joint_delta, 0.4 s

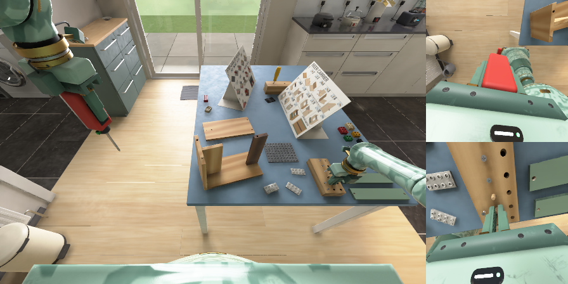R joints 45 51 -66 46 98 -71 11, 430 -533 50, 0 0 -100, 1 -100 0, 6. L joints 122 58 -105 113 146 -116 78, 401 283 468, 1 2 -100, -24 -97 -2, 42. Torso joints 458. Base. Head 0 50. Camera 109 0 711, 64 0 -77, 0 -100 0

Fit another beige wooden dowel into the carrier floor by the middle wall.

R512559499610505454579494 L501500500500502499501490 B500500500
